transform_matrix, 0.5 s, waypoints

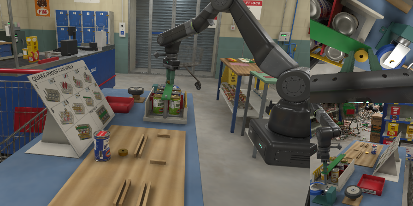R 534 -426 139, 0 0 -100, 51 -86 0, 31. Base. Camera 487 913 419, 9 -95 -29, -99 -11 4
matrix: 0.860 0.510 0.001 0.534 0.510 -0.860 0.001 -0.426 0.001 -0.001 -1.000 0.139; gripper: 0.031
base: 0.000 0.000 0.000

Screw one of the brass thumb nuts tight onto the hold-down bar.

matrix: 0.834 -0.551 0.005 0.534 -0.551 -0.834 -0.003 -0.426 0.006 0.000 -1.000 0.139; gripper: 0.000
